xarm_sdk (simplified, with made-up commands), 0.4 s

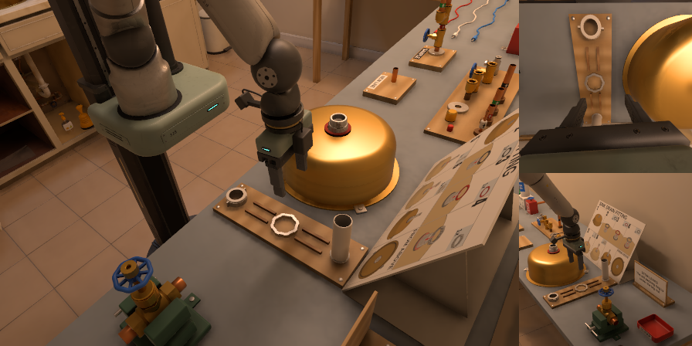R 492 -14 132, 5 3 -100, -7 100 2, 70. Camera 790 -402 584, -52 53 -67, 77 63 -10
arm.set_servo_cartesian([491.9, -14.1, 131.5, 178.6, 3.1, -176.0])
arm.set_gripper_position(540)

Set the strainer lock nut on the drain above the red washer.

arm.set_servo_cartesian([493.1, -40.7, 66.9, 179.8, 0.3, -179.8])
